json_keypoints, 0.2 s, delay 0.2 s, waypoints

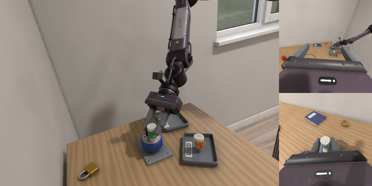R 445 -560 97, 81 -20 -54, -24 -97 0, 36. L 482 58 392, 22 -97 -7, -97 -23 8, 110. Camera 859 -361 437, -80 -43 -42, -41 90 -15
{"right": {"points": [347.5, -536.3, 162.2, 452.0, -533.4, 97.0, 438.7, -587.5, 97.1]}, "left": {"points": [455.7, 174.8, 400.9, 419.0, 43.3, 397.6, 545.2, 72.7, 386.9]}}

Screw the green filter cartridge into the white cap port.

{"right": {"points": [348.1, -536.2, 162.2, 451.7, -536.8, 96.9, 440.0, -584.0, 96.9]}, "left": {"points": [455.7, 174.8, 401.3, 419.1, 43.4, 398.2, 545.2, 72.8, 387.5]}}
